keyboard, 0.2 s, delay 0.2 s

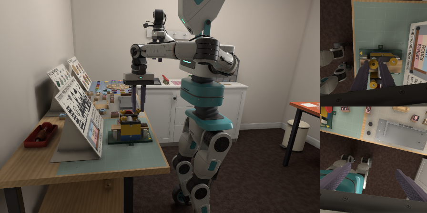R -14 130 1395, 0 100 0, -29 0 96, 128. L -84 319 929, 0 100 -1, -92 0 -38, 26. Base. Camera 1327, 2 31 95, 100 -5 0

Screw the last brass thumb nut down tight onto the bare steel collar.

L> x26
